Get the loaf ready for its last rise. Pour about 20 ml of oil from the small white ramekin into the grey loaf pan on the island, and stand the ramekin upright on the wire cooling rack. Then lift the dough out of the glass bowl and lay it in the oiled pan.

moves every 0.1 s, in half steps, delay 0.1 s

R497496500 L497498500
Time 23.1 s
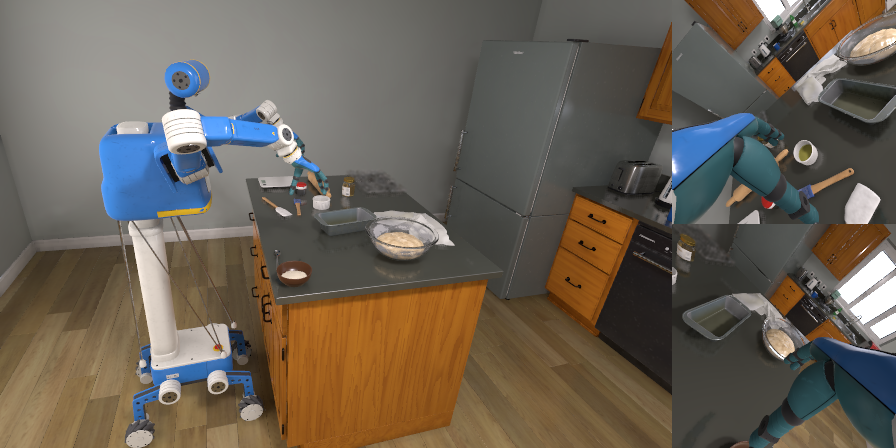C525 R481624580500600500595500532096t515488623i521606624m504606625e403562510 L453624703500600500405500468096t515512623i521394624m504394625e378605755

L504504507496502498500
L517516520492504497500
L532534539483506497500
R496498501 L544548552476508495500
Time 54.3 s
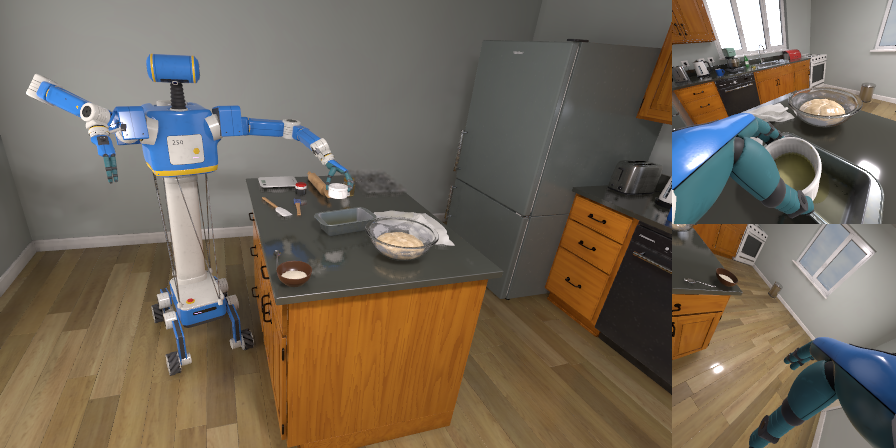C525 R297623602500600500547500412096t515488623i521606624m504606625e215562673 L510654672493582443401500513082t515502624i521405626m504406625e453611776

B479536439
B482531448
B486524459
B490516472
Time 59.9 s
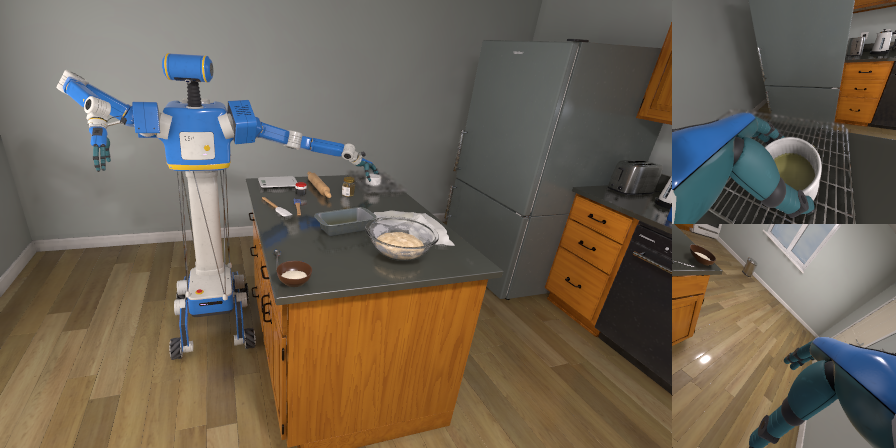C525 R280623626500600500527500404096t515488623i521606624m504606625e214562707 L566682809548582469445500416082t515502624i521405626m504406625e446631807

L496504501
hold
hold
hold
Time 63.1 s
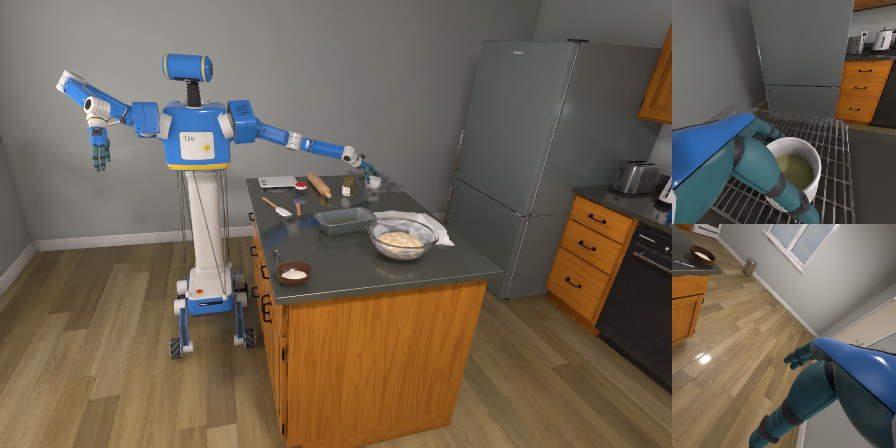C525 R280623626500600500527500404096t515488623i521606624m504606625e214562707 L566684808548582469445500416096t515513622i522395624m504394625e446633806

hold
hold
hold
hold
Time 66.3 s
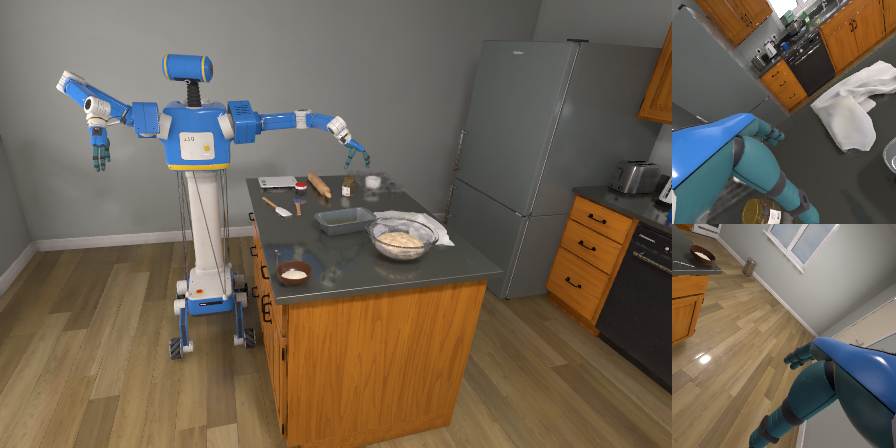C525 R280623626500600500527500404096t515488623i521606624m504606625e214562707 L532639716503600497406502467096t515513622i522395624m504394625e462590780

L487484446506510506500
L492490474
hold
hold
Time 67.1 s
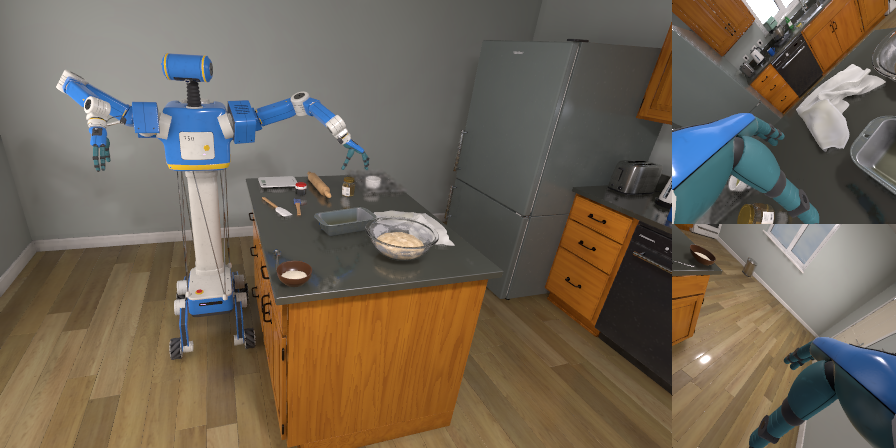C525 R280623626500600500527500404096t515488623i521606624m504606625e214562707 L530637707499600500404499472096t515513622i522395624m504394625e460576770

hold
hold
hold
hold
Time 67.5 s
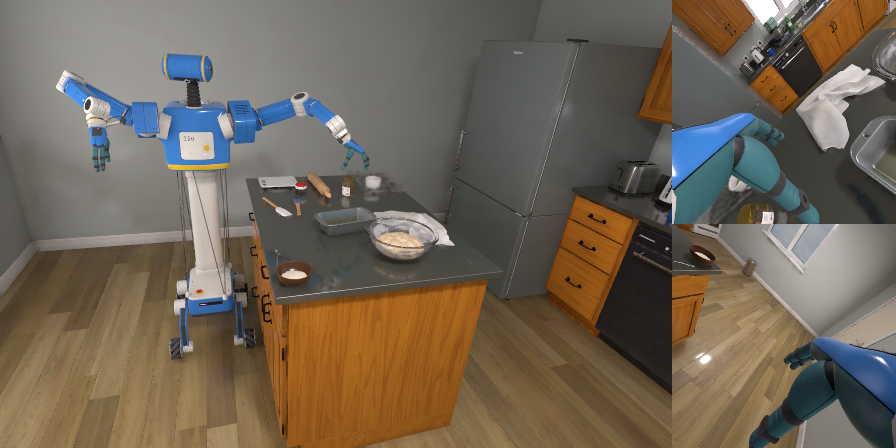C525 R280623626500600500527500404096t515488623i521606624m504606625e214562707 L530637707500600500404499472096t515513622i522395624m504394625e460576770

L497498503 B501499501
B505498502
B510496504
B515493506
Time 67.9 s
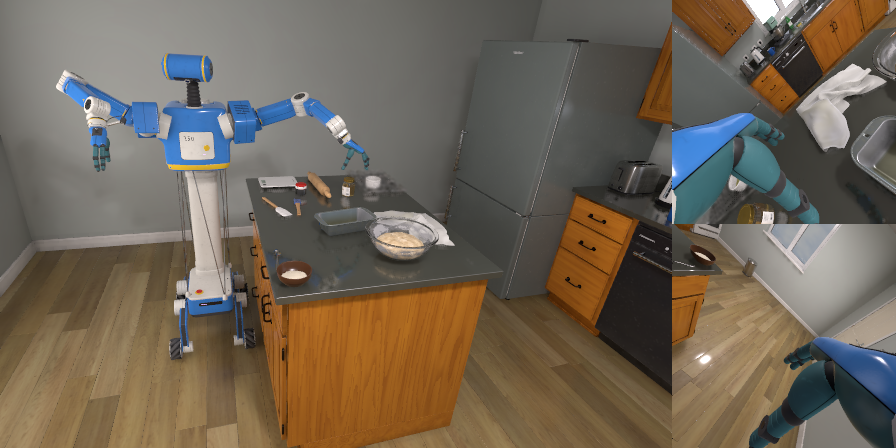C525 R280623626500600500528500404096t515488623i521606624m504606625e214562706 L530637707499600500404499472096t515513622i522395624m504394625e460576770

B519490508
B523489510
B528487512
B532485514
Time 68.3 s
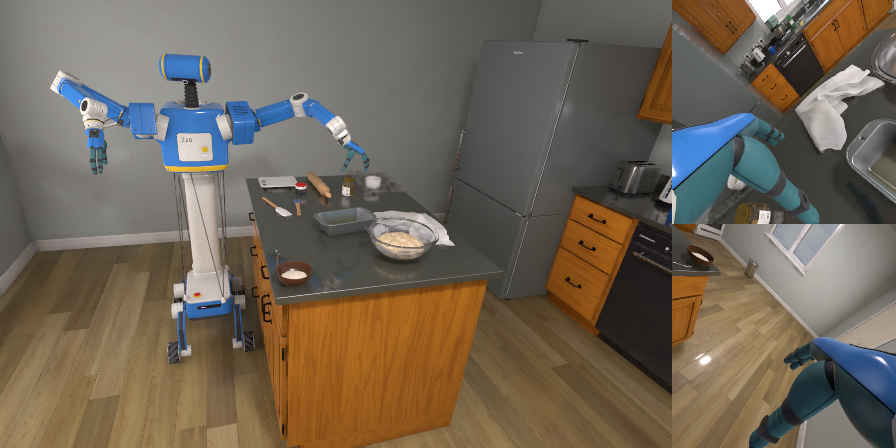C525 R282623616500600500530500405096t515488623i521606624m504606625e213562695 L530637703499600500405499470096t515513622i522395624m504394625e458576765

B536483516
B540482518
B544480519
B547478520
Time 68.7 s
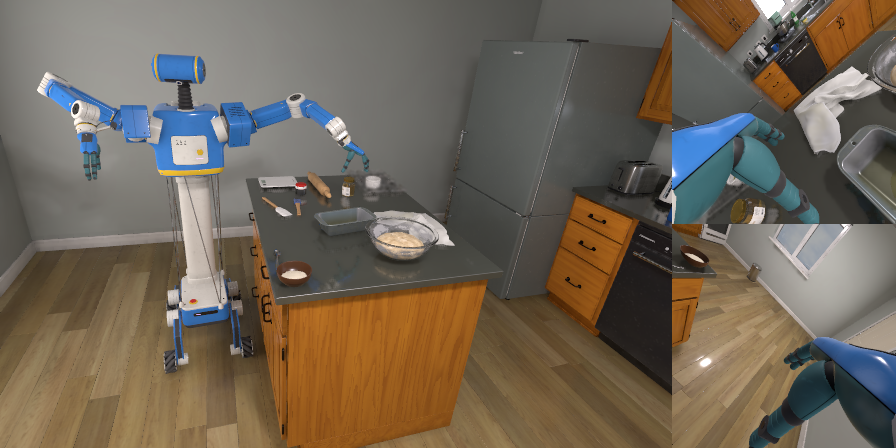C525 R287623595500600500535500406096t515488623i521606624m504606625e214562667 L530637695500600500406499465096t515513622i522395624m504394625e455576751

B552476522
B554475524
B557474525
B560472526
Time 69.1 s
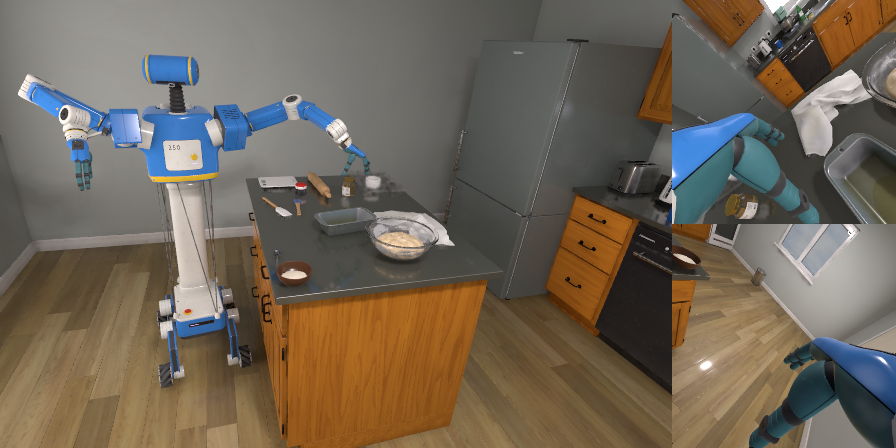C525 R293623572500600500540500408096t515488623i521606624m504606625e217562643 L530637686500600500409499460096t515513622i522395624m504394625e452576739

B562472527
B563471527
B566470528
B567470529
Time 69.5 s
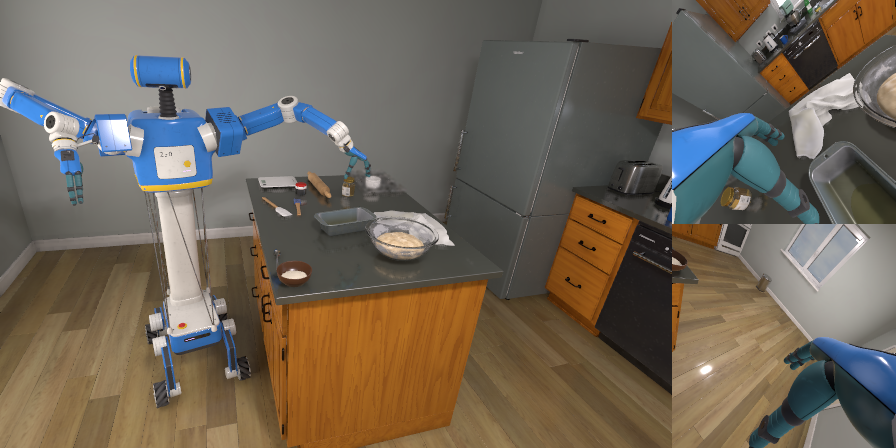C525 R306623537500600500548500412096t515488623i521606624m504606625e224562596 L532637672500600500413500452096t515513622i522395624m504394625e449576715

B568470530
B569469530
B569468530
B571468530
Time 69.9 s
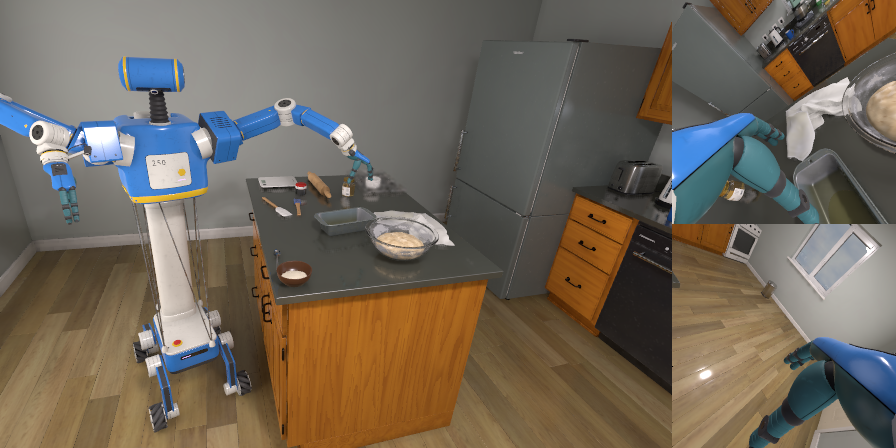C525 R322623504500600500556500417096t515488623i521606624m504606625e235562556 L534637659500600500417500444096t515513622i522395624m504394625e449576695

B570469530
B569469530
B568469530
B567470529
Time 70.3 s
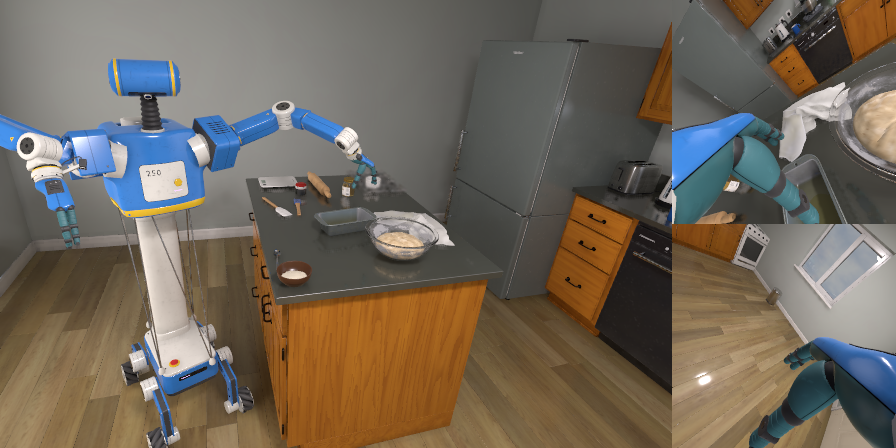C525 R340624472500600500563500422096t515488623i521606624m504606625e249562516 L538637645500600500422500437096t515513622i522395624m504394625e450577674

B567470529
B564471528
B562471527
B560472526
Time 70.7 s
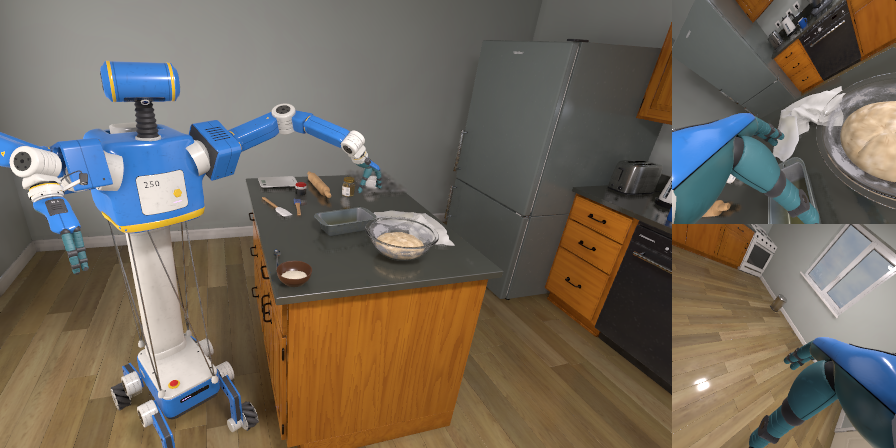C525 R360623444500600500569500428096t515488623i521606624m504606625e266562481 L543637633500600500428500431096t515513622i522395624m504394625e452577654

B557474524
B555475524
B550477522
B547479520
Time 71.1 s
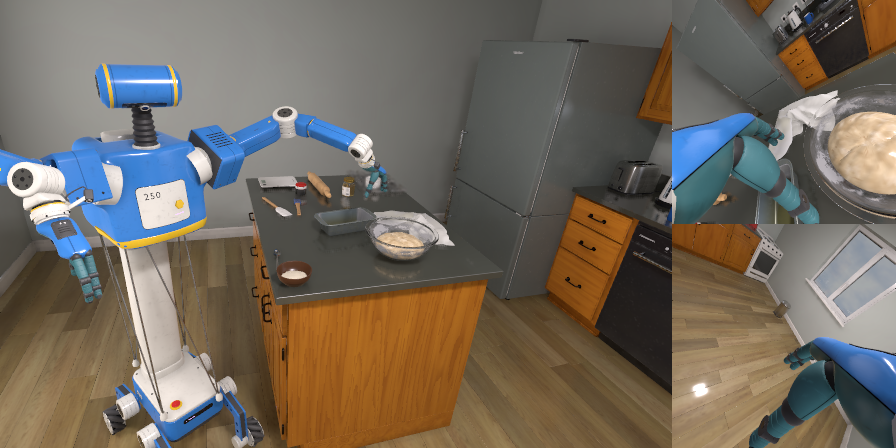C525 R380624420500600500574500433096t515488623i521606624m504606625e282562452 L548637622500600500433500425096t515513622i522395624m504394625e456577638

B544480519
B540481518
B536483516
B532485514
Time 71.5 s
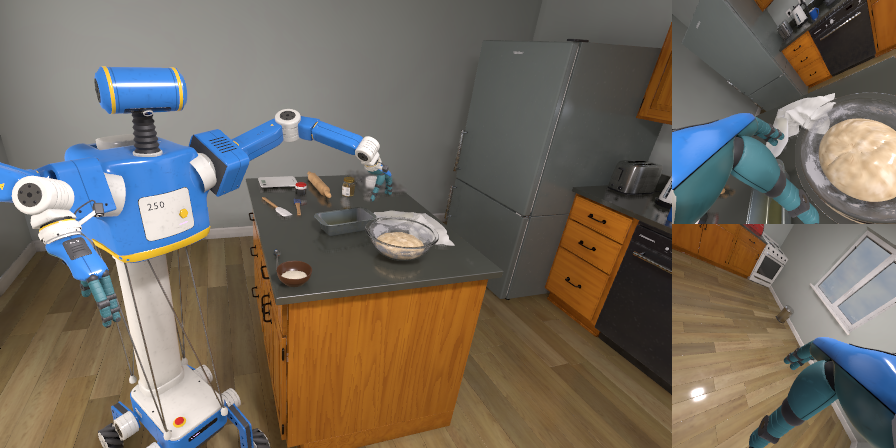C525 R394624406500600500578500437096t515488623i521606624m504606625e293562435 L552637616500600500437500422096t515513622i522395624m504394625e459577628

B528487512
B523489510
B518491508
B514493506
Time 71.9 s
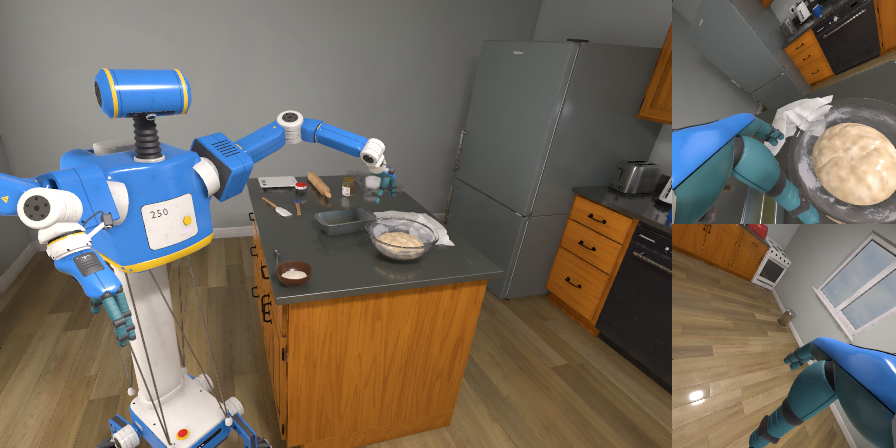C525 R406624394500600500580501440096t515488623i521606624m504606625e304562419 L556637610500600500440500420096t515513622i522395624m504394625e462577619

B510496504
B505498502
hold
hold
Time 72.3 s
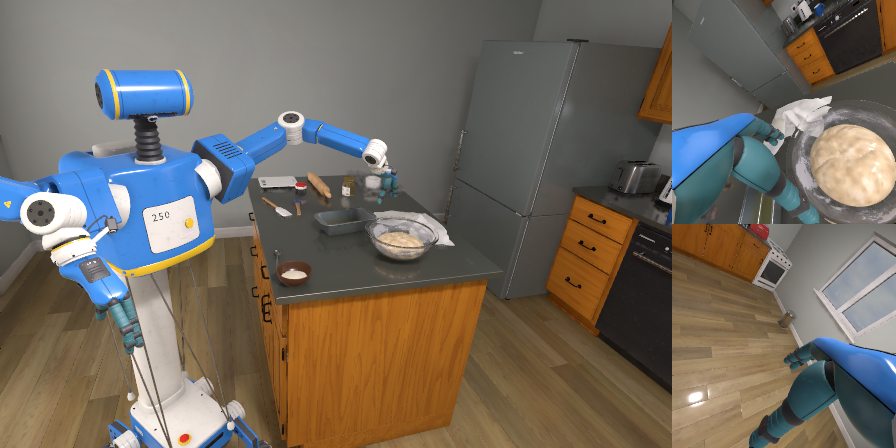C525 R409624391500600500581500441096t515488623i521606624m504606625e306561416 L557637609500600500441500419096t515513622i522395624m504394625e463577617

hold
hold
hold
hold
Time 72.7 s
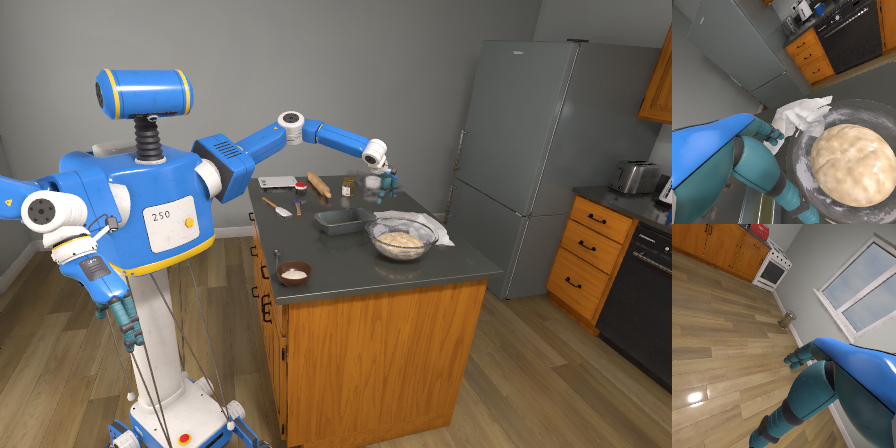C525 R409623392500600500581500441096t515488623i521606624m504606625e306562415 L556637610500600500441499419096t515513622i522395624m504394625e462577617

Lt500501500i500498499
Lt500507498i500491496m500495498
Lt498515492i500483490m500486492
Lt500520487i500478484m500484489
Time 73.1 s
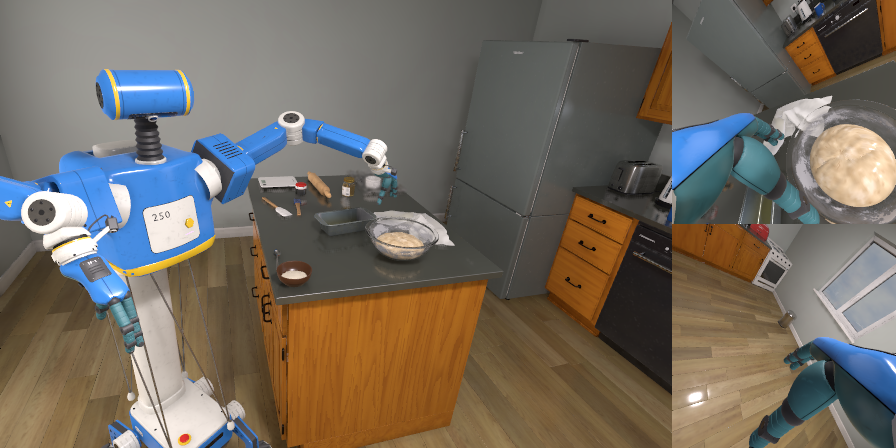C525 R409623392500600500581500441096t515488623i521606624m504606625e306562415 L557637609500600500441500419096t515514622i521394624m504392625e463576617

Lt501517486i500482486m500485488
Lt504510491i500489490m500488491
Lt500504495i500495495m500492494
hold
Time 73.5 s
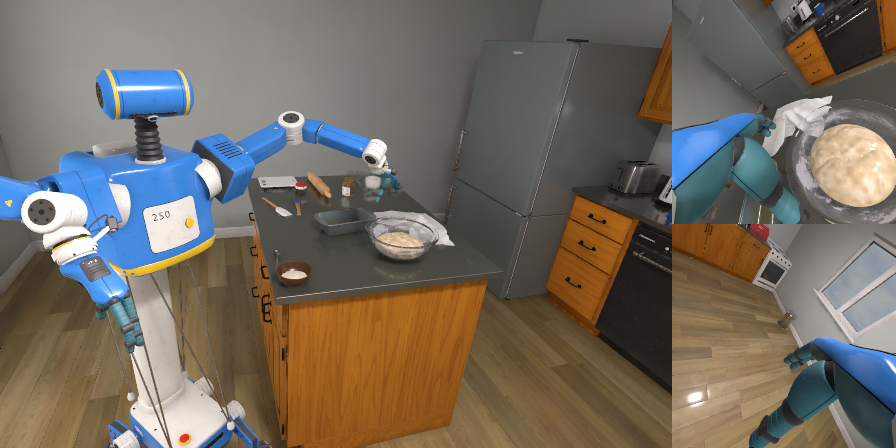C525 R409623392500600500581500441096t515488623i521606624m504606625e306562415 L557637609500600500441500419096t517536607i521370608m504372611e463576617

hold
L496496501
L497496506
L500496514499496499500
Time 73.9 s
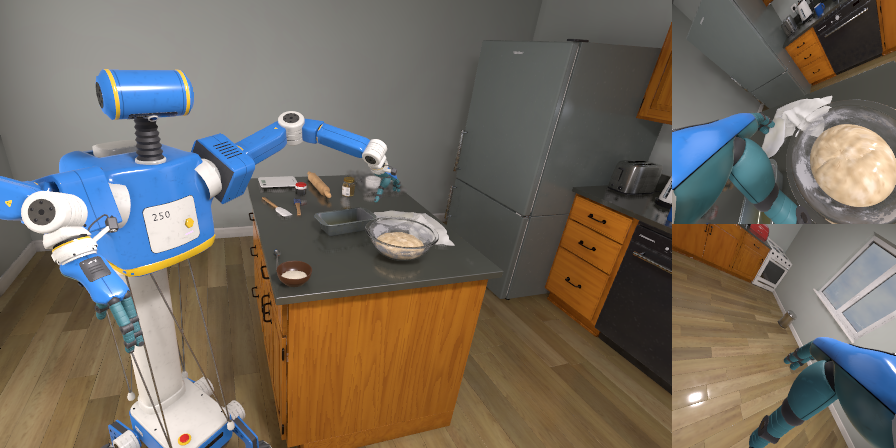C525 R409623392500600500581500441096t515488623i521606624m504606625e306562415 L556637610500600500441500419096t515536606i521370607m504369609e462577617

L501496527499494496500
L502496537499492496500
L502500542499492496500e497518511
L505502545499490496500e500522511
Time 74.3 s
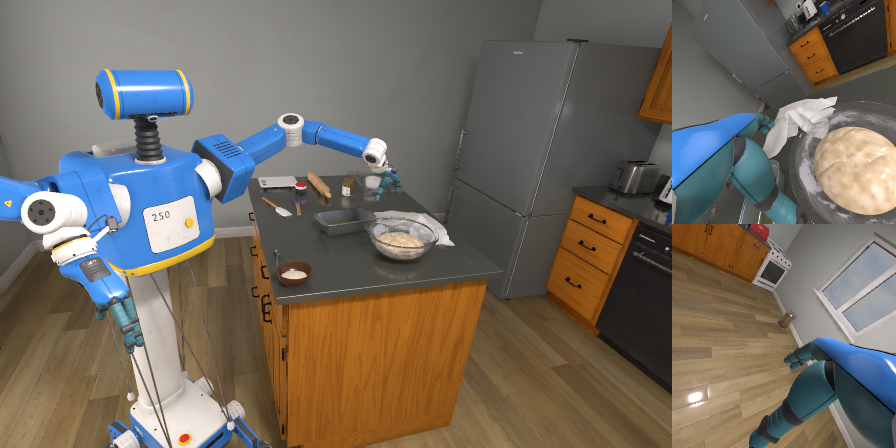C525 R409623392500600500581500441096t515488623i521606624m504606625e306562415 L557637615502600499444500417096t515536606i521370607m504369609e462579619

L505510545497488497500e501532513
L508516540497490497500e507538510
L508528540497490500500e511542506
L511534529497492500500e516546502
